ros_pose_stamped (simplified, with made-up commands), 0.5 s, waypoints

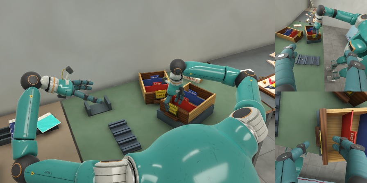R 483 -223 141, 12 -2 -99, 34 -94 6, 61, tips 0 -40 145, 12 38 147, -12 38 147. L 448 170 362, -7 -89 -45, -99 2 12, 126, tips 0 75 145, 12 -74 147, -12 -74 147. Base. Camera -421 349 970, 75 -32 -57, -41 -91 -3
right_pose: {position: {x: 0.4826, y: -0.2225, z: 0.1409}, orientation: {x: 0.983, y: 0.174, z: 0.058, w: 0.019}}
right_gripper: {position: 0.0610}
right_thumb: {thumb_x: 0.0000, thumb_y: -0.0400, thumb_z: 0.1452}
right_index: {index_x: 0.0115, index_y: 0.0381, index_z: 0.1467}
right_middle: {middle_x: -0.0115, middle_y: 0.0382, middle_z: 0.1465}
left_pose: {position: {x: 0.4480, y: 0.1697, z: 0.3618}, orientation: {x: 0.618, y: -0.584, z: 0.328, w: 0.411}}
left_gripper: {position: 0.1261}
left_thumb: {thumb_x: 0.0000, thumb_y: 0.0751, thumb_z: 0.1454}
left_index: {index_x: 0.0115, index_y: -0.0741, index_z: 0.1465}
left_middle: {middle_x: -0.0115, middle_y: -0.0741, middle_z: 0.1465}
base: {forward: 0.0000, left: 0.0000, turn_left: 0.000}

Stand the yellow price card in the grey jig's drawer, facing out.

right_pose: {position: {x: 0.4825, y: -0.2224, z: 0.1571}, orientation: {x: 0.983, y: 0.174, z: 0.058, w: 0.019}}
right_gripper: {position: 0.0623}
right_thumb: {thumb_x: 0.0000, thumb_y: -0.0405, thumb_z: 0.1451}
right_index: {index_x: 0.0115, index_y: 0.0389, index_z: 0.1467}
right_middle: {middle_x: -0.0115, middle_y: 0.0390, middle_z: 0.1465}
base: {forward: 0.0001, left: 0.0000, turn_left: 0.000}
